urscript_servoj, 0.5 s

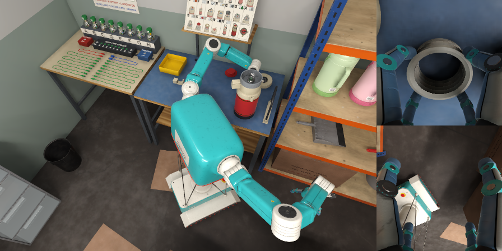R joints 18 124 -25 120 -66 66 2, 335 -505 829, 0 -2 -100, -96 -30 0, 126, tips 0 -72 124, 72 0 123, 0 73 123, -73 0 123. L joints 105 66 -103 98 -73 70 -35, 502 269 800, -2 0 -100, 14 -99 0, 83, tips 0 50 123, 49 0 123, 0 -47 123, -48 0 123. Torso joints 274. Base. Camera -256 -611 2019, 18 54 -82, 92 -40 -6
servoj([0.3224, 2.1628, -0.4296, 2.0867, -1.1553, 1.1442, 0.0382]) # right
rq_move(0) # right
set_thumb([0.000, -0.072, 0.124]) # right
set_index([0.072, 0.000, 0.123]) # right
set_middle([0.000, 0.073, 0.123]) # right
set_ring([-0.073, 0.000, 0.123]) # right
servoj([1.8339, 1.1531, -1.7898, 1.7140, -1.2676, 1.2254, -0.6024]) # left
rq_move(87) # left
set_thumb([0.000, 0.050, 0.123]) # left
set_index([0.049, 0.000, 0.123]) # left
set_middle([0.000, -0.047, 0.123]) # left
set_ring([-0.048, 0.000, 0.123]) # left
set_torso([0.274])
set_base([0.000, 0.000, 0.0000])

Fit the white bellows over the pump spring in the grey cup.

set_index([0.073, 0.000, 0.123]) # right
set_middle([0.000, 0.073, 0.124]) # right
servoj([1.9627, 1.2064, -1.7075, 1.6707, -1.1646, 1.4258, -0.6553]) # left
rq_move(117) # left
set_thumb([0.000, 0.045, 0.122]) # left
set_index([0.039, 0.000, 0.122]) # left
set_middle([0.000, -0.040, 0.123]) # left
set_ring([-0.039, 0.000, 0.123]) # left
set_base([0.000, 0.000, 0.0003])
